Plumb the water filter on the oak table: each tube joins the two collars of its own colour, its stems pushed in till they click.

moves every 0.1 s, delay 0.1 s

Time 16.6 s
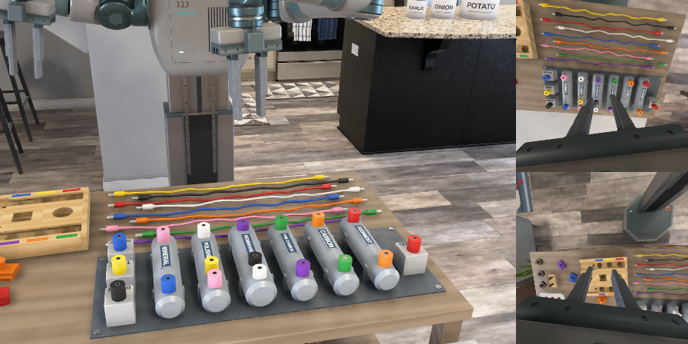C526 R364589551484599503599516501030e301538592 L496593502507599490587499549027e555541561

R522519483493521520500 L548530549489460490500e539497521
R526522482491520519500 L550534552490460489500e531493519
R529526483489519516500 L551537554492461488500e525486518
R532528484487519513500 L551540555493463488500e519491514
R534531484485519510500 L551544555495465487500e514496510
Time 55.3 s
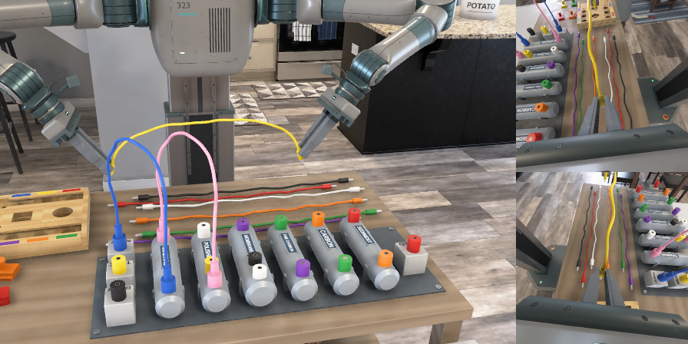C526 R413637528563577509514501401013e308560574 L524637554439577483472500596013e618560628

R507481437500509489500 L463485426496494511500
R507481434500509491500 L464486426497494508500
R507482430500509493500 L465487426497494506500
R507484427499509494500 L467489425498494505500
R508487427499509495500e532505465 L467492425498494505500
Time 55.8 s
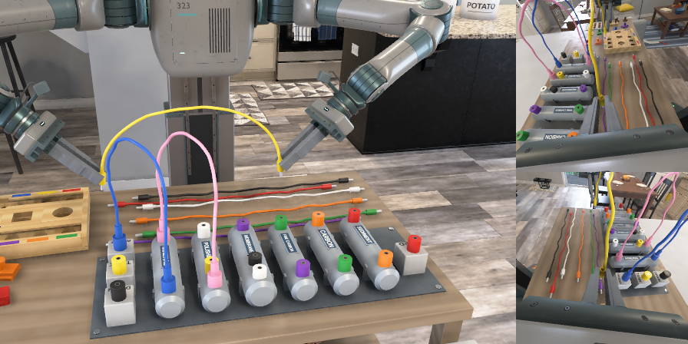C526 R416630501576565502502501400013e315562565 L511630522429565473464500593013e608563606

R510491428499509495500e535507465 L467495425498495505500
R514496434499509495500e538508464 L465500426498495505500
R518504442499508496500 L462506427498496504500
R522511453499506497500 L459513430499496503500
R525518463499505498500 L455520434
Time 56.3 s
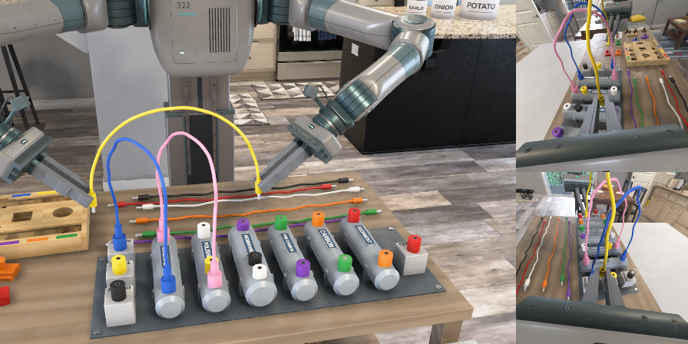C526 R420627472580559493490501400013e328565551 L498628490427559466458500591013e592570584

R526524476 L454524441
R526527486 L454526449500498500500
R522528494 L461527462
R516527500 L470527476
R510521502 L481522489
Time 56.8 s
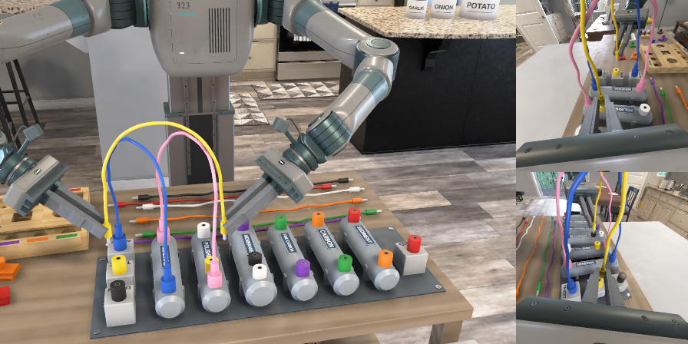C526 R430637461581557489486500401013e340573543 L482637465427557463455500589013e566580567

R506512503 L489514497
hold
hold
hold
hold
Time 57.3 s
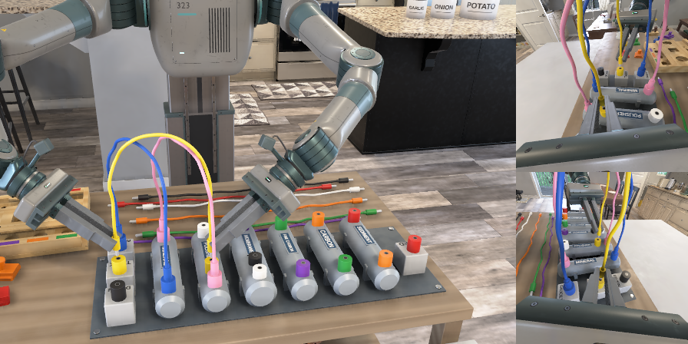C526 R433643461581557489486500401013e343576542 L477642461427558463454500589013e559585564

hold
hold
R501498502 L501498503
R501497502
R501497502 L501498503
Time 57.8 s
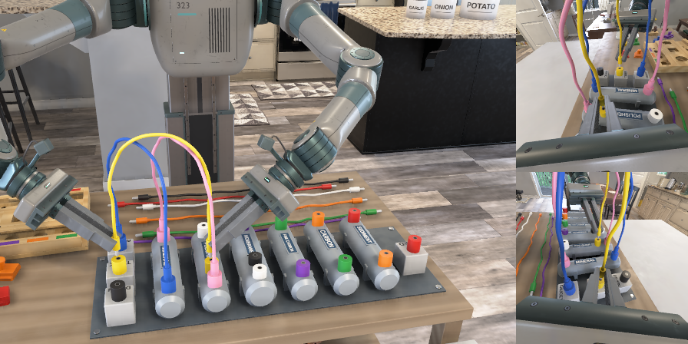C526 R433643461581557489486500401013e343576542 L477643461427558463455500589013e558585564

hold
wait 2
R502500501 L501500502
R503502501 L502502502
R503505501 L502504502
R502507502 L502506502
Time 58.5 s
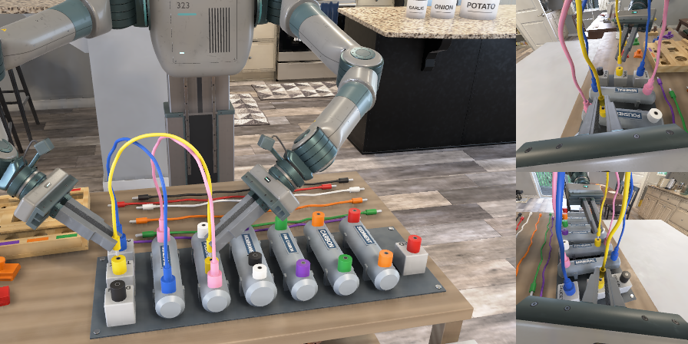C526 R433643461581557489486500401013e343576542 L477643462427558463455500589013e559585564

R501508502 L501507502
R501508502 L500508502
L500506502
R501503502
L501502502
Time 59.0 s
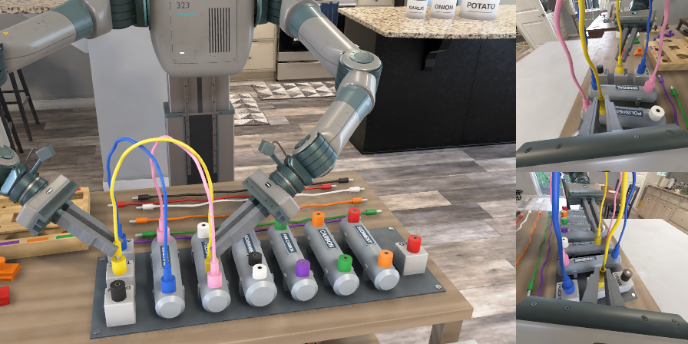C526 R433646461581557488486500401013e343578542 L478646461427557463454500589013e558587564

hold
hold
hold
R501507501 L501507502
R501514501 L501513502
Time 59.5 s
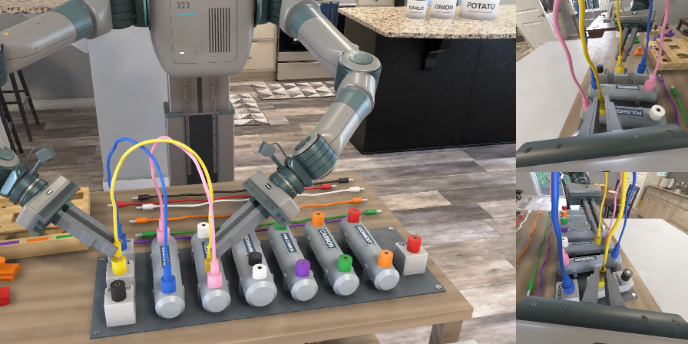C526 R433646461581557488486500401013e344579542 L478646461427557463455500589013e558587564

R501519501 L501518502
R502520502 L501520502
R502518501 L500519502
R502515501 L500515502
R501509501 L500509502
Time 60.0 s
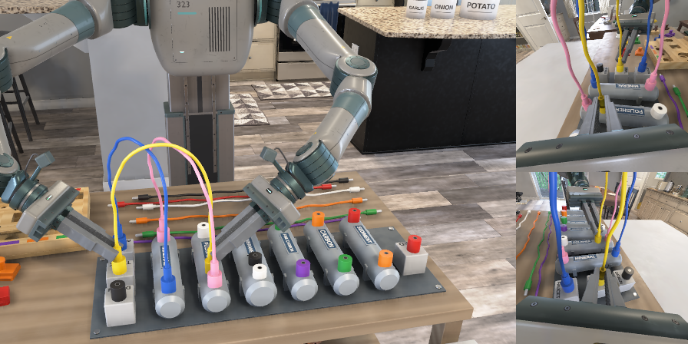C526 R433649461583555488486500401013e345582542 L478648461426555462454501589013e556591565

R501502501 L500502502
R501499501 L500499502
R501498502 L500498502
R502497502 L501497502
Re503495497
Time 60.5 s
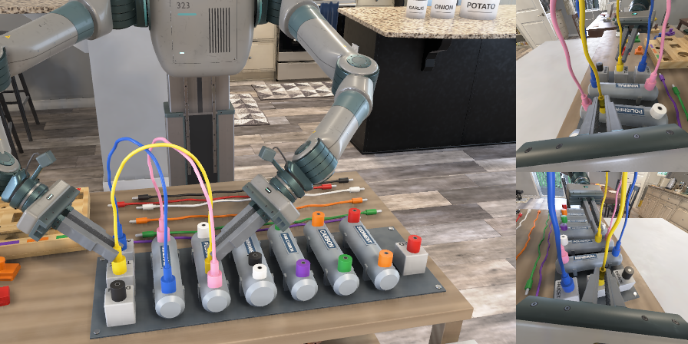C526 R433649461581557489486500401013e345581542 L478648461427557463455500589013e557589564

Le497497498
hold
hold
hold
hold
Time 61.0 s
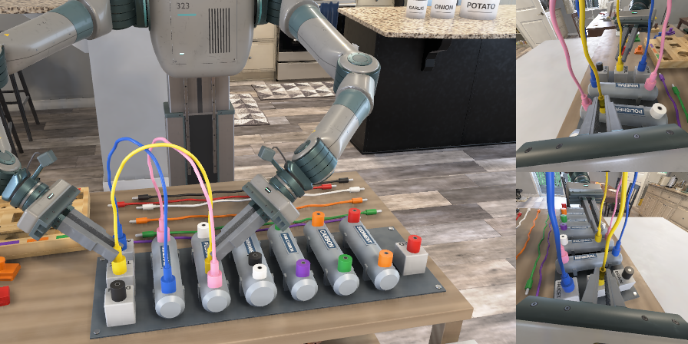C526 R433649461581558489486500401013e344579542 L478648461427558463455500589013e557588564

R501497501500500500511 L500497502499500500511
hold
R501499502
L501500502
R497498503 L505498504
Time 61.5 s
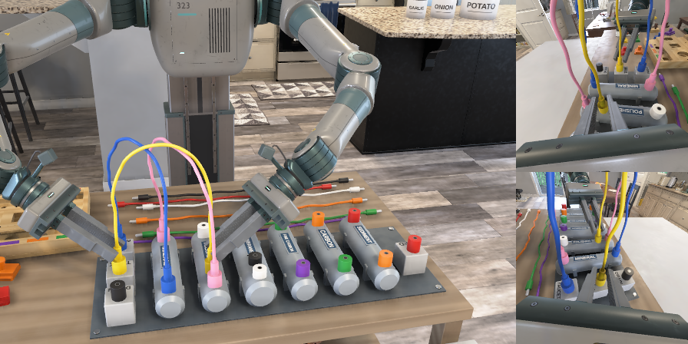C526 R433648461581558489486500401024e344579542 L478648462427558463455501589024e557587564

R491494504500500501500 L511495509501500499500
R483489510500499505500 L523489518502501496500
R477483519501498511500 L534483530505502490500
R473479528502496518500 L545480543508503484500
R474478537503495523500 L550478555510504479500
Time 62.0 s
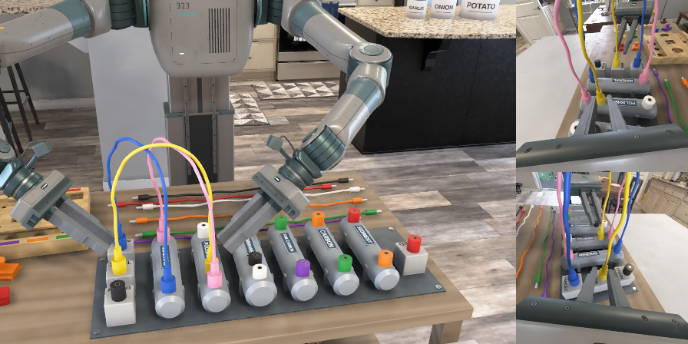C526 R428645464577563490487500401024e340575543 L485644467431563465456500590024e564583566

R479482543503494525500 L554483563511504477500e537431516
R485488546502494526500 L555488567511504476500e531434519
R492495548502494526500e506450499 L556495569511504477500e527441521
R497499549502494526500e513454495 L556499570511504476500e522448522
R501502550502494526500e517464493 L556503571511505476500e518454521
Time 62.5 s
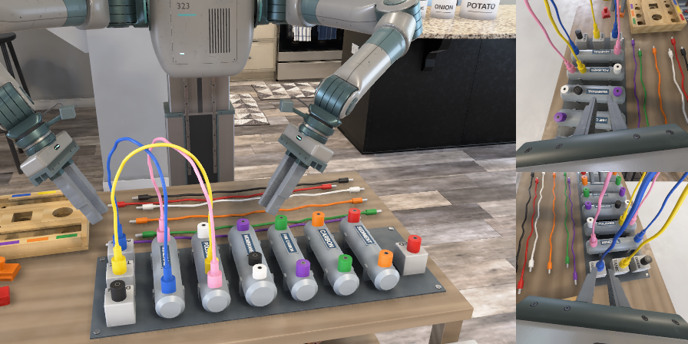C526 R420640482551586497495500400024e335553546 L506639493453586479460501592024e581555574

R504504551501494526500e519475491 L555505572511505476500
R506506552500494526500e524484487 L555507572510505475500
R507507552500494526500e529489484 L554508572510504475500e515479519
R508508552499494526500e537490480 L554509572510504474500e517492519
R508508553499494527500e545490477 L554510572510504474500e517502517
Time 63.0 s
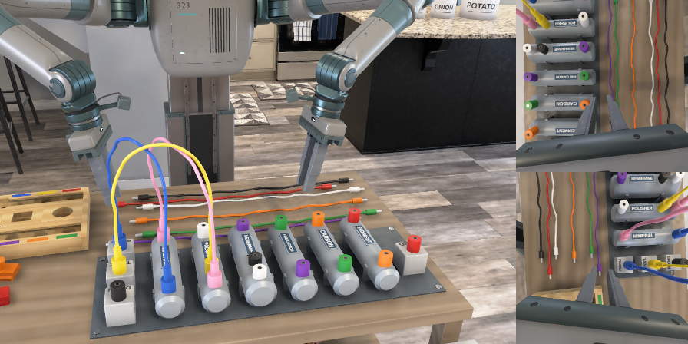C526 R422642503517599500503500400024e342542543 L528642522484598493466501594024e588538584

R509510553498494527500e551497475 L553511571509504474500e516508515
R509511554498494527500e560500473 L553513571509504473500e515513513
R509515555498495527500 L551516571509504473500e514520510
R509518556497494527500 L550519569508505472500e511528506
R509524555497494527500 L548525566508505473500e509541503
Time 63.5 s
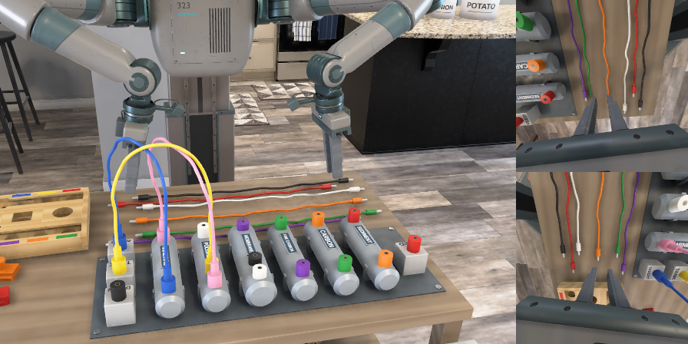C526 R426647524479598497512500401024e363539534 L549647551520598505472500596024e596541592

R509530552496494527500e594532479 L545531562508504473500e504548498
R508535544496495524500e583548485 L537535552507504475500e497545489
R506537532497496520500e569553491 L526537537505503479500e485539482
R503531519498497514500 L514530521503503485500
R500519510 L505518510
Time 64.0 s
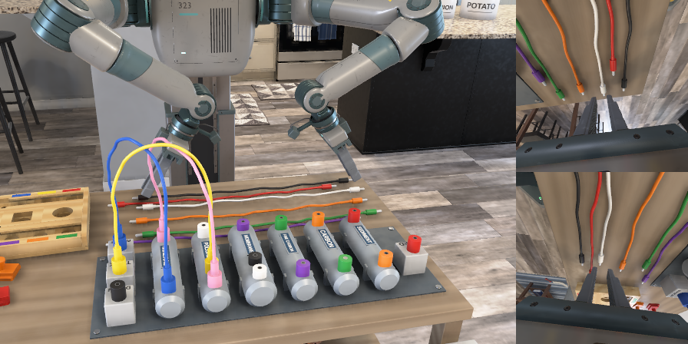C526 R429660542447584489519500402024e398551526 L565661572552585512477500597024e598557591

hold
hold
hold
hold
R499500500
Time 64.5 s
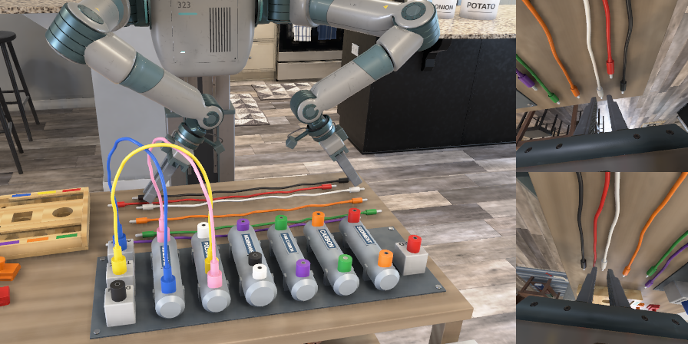C526 R429664544444582488521500402024e405557526 L566664574556582512479500598024e595561588

hold
R498500500 L498499500
R497501500 L498499500
L498499499
L498499500
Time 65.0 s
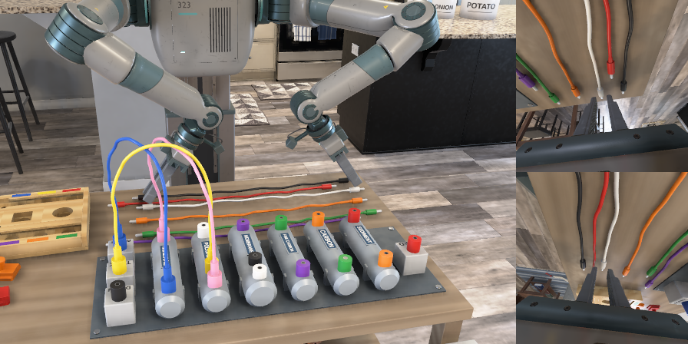C526 R429664544444582488521500402024e405557526 L566664573556582512479500598024e595561587

hold
R499499500
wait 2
R499503501500500500495 L499503501500500500495
R499507501 L499507501
R499513501 L499513501
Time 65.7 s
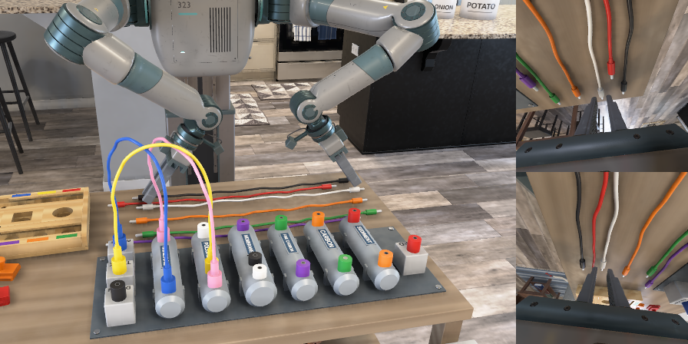C526 R429664543444582488521500402019e404558526 L566664573556582512479500598019e595561587

R500515500e492526500 L499515500e498517499
R499515500e491527500 L499515500e500521502
R499512501 L499511501e502519504
R498507501 L499506501500501500500e501514503
R499503501
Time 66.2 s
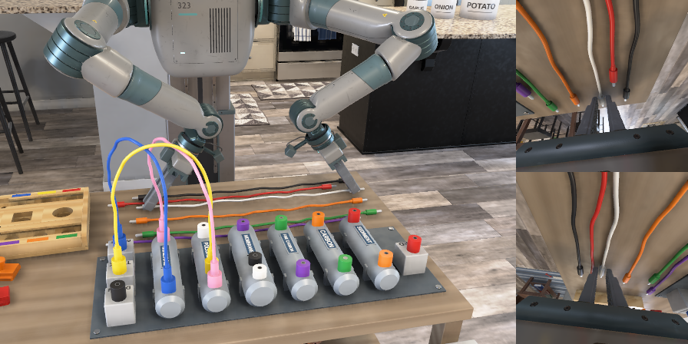C526 R429670543444582489521501402019e403565526 L566670573556582512478500598019e595568588

hold
hold
hold
R499501501500500500481 L500501501500500500481
hold
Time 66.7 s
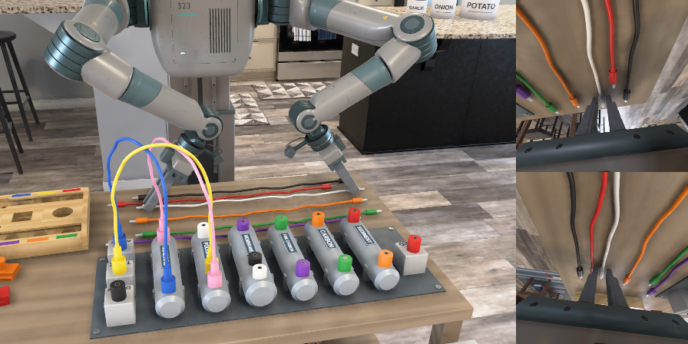C526 R429671543444582488521500402019e403566526 L566671573556582512479500598019e595569588

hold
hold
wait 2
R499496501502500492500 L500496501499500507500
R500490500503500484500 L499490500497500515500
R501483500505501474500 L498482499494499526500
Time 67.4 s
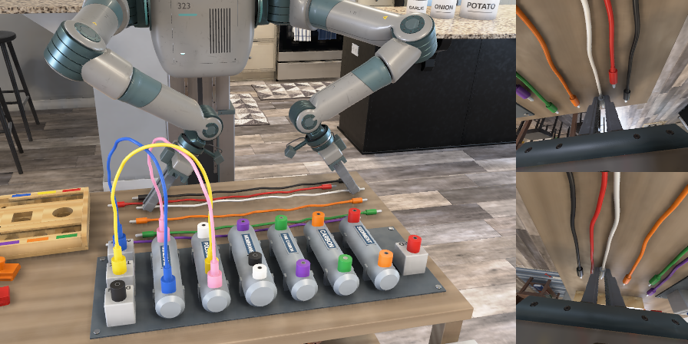C526 R429671543445582488521500402013e402566526 L566671573555583512479500598013e596569589

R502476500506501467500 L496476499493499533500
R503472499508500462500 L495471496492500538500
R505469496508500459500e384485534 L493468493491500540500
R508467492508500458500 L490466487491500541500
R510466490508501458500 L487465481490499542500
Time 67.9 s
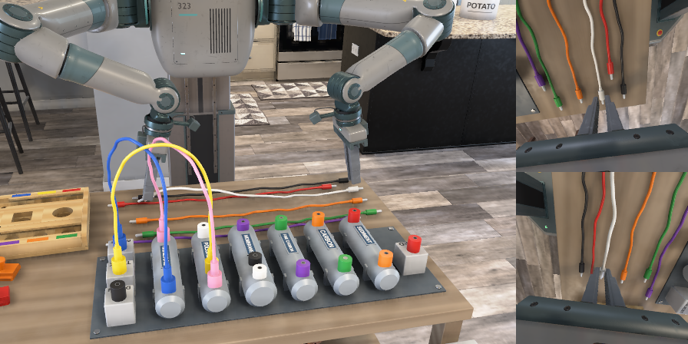C526 R430662543486599497520500402013e364558531 L565662572513599504479499598007e615561620

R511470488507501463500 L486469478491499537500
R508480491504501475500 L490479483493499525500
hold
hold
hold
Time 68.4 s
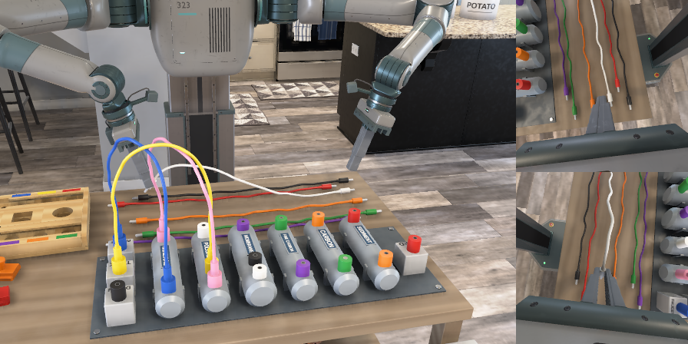C526 R434652539530595506519500402013e334559546 L560651565469595493478500598000e621561641

hold
L499499502500500499526
R499499501 L499500502501500494500
L499502503503499487500
L500503505505499478500
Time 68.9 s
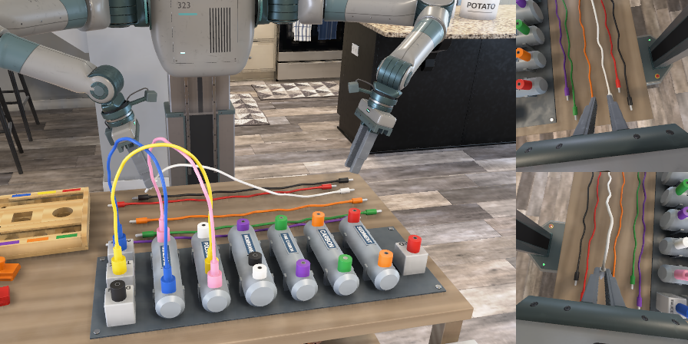C526 R434652539531595506519500402013e334559547 L560651565470595493478500598026e621561640

L500504506507498472500
L500505507508498467500
L499505507508497464500e469490419
L499506507508497462500e458492409
L498507508509497462500
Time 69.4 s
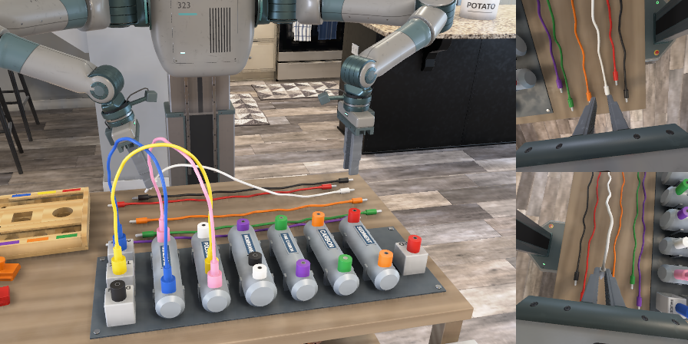C526 R434652539531595506519500402013e334559547 L560654568507600503476499597026e615558620

L496511508509498465500
L495516509508498469500
L495521507505499478500
L496523505503500487500
L498518504
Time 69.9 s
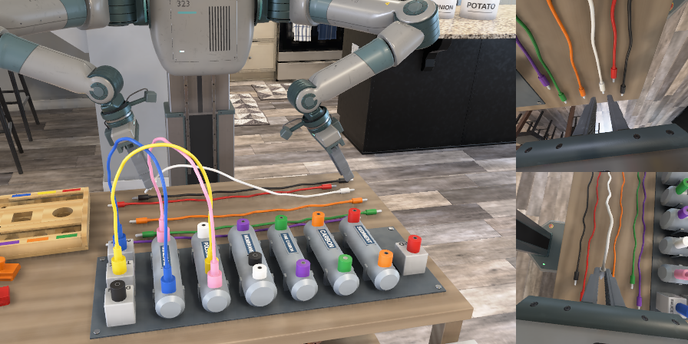C526 R434652539531595506519500402013e334559546 L559659570551585515472500596026e594561587

hold
hold
hold
hold
hold
hold
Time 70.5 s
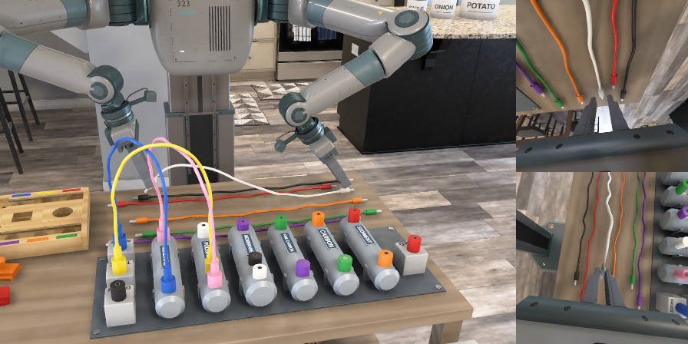C526 R434652539531595506519500402013e334559547 L558664571555582516473500596026e591565583

L501499501
hold
L501499502
hold
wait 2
L501504501500500500493
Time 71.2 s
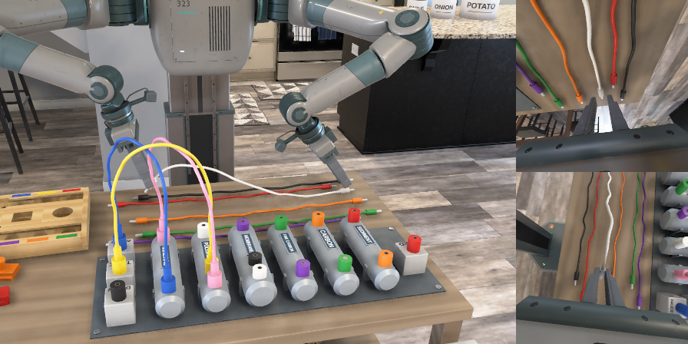C526 R434652539531595506519500402013e334559547 L559664571555582516473500596026e591565583

L501508501
L501514501
L500516501
L500515502
L500511501
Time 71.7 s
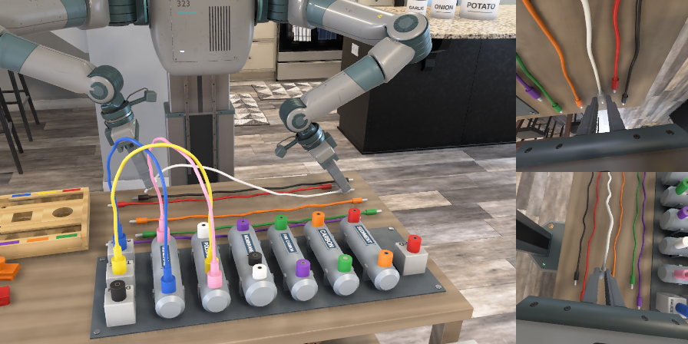C526 R434652539531595506519500402013e334559547 L559669571555582516473500596019e590568583

L500507501
hold
hold
hold
hold
L500501501500500501481
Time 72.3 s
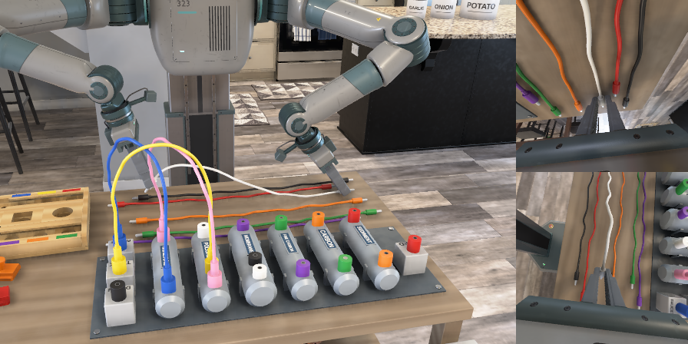C526 R434652539531595506519500402013e334559547 L559671571556582516472500596019e590570583

hold
hold
hold
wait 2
R501492501500500497500 L500490500498500507500
R502486500501500493500 L499479499495500515500
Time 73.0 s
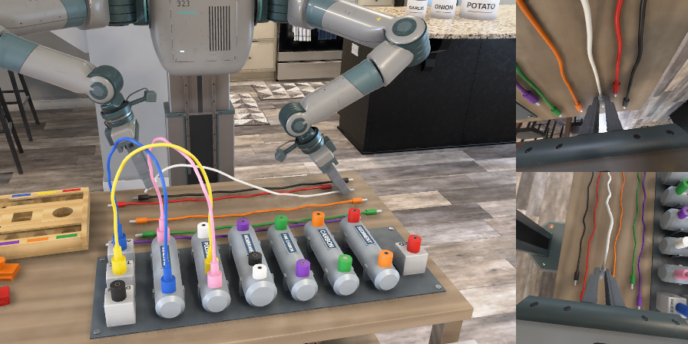C526 R434652539531595506519500402013e334559547 L559671571555582516473500596013e590570583

R503482499502500489500 L497468496492499526500
R505481498503500486500 L494463493491499534500
R507482496503500484500 L490461486489500539500
R510482492503501482500e487505511 L486459478488500542500e546482584
R513483488503502482500e486510514 L481460469487499543500e535490575
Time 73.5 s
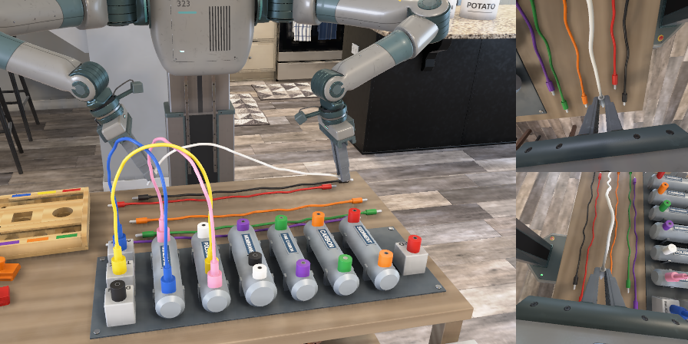C526 R436645538546588509519500402013e327560552 L557658568518598506472499596013e608560605

R515484484503504481500e487511512 L478461461486498544500e526500562
R516484482502507481500e490515511 L473463453486497544500e517507543
R518486479502509481500 L470466445485496544500e508513525
R521486475501512482500 L466469435485494542500e501522505
R522486472501514483500 L463472426485493540500e494528485
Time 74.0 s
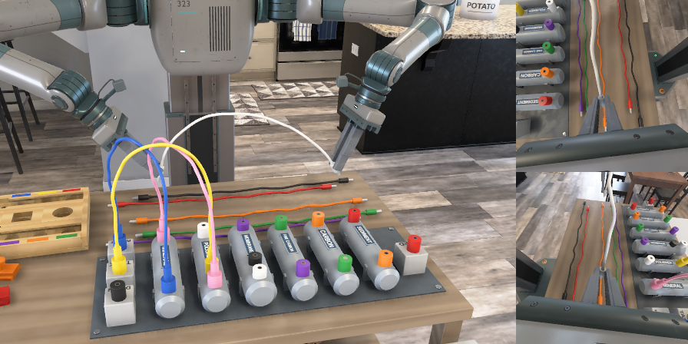C526 R442639530568573508512500401013e322564557 L546643550458590487470499595013e618560629

R523487470500516486500 L461477420487492534500
R523488469500517488500 L459482418489492528500
R522490470499518491500 L458486418492492520500
R521491471499517494500 L457489420494492513500
R521492473499516497500e518496483 L457491422496492507500
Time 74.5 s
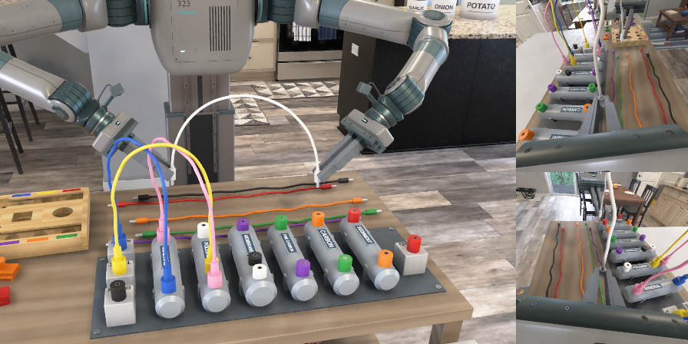C526 R452634517580560491488500401013e323567556 L532634517428562469460500592013e613571617

R521493473499516498500e518509485 L458493424498492503500
R522495473500516499500e518523487 L458495424500492501500
R522496471500517499500e519531488 L457497423500493500500
R522498469500516499500 L457500423500493500500
R522502468499516499500 L457505424500493500500
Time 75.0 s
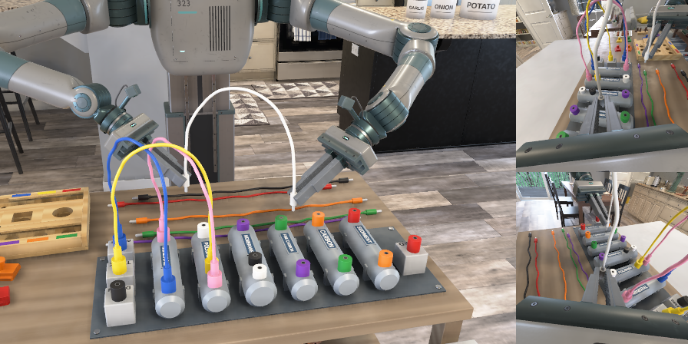C526 R461633506577558473467500406013e330571550 L516632485429557460451500587013e598575592

R522508469499514500500 L460512428500494500500
R522515471499512500500 L463519436500495500500
R517522478e526526489 L472526454
R512526486e519520493 L481529473
R506521494 L490524490
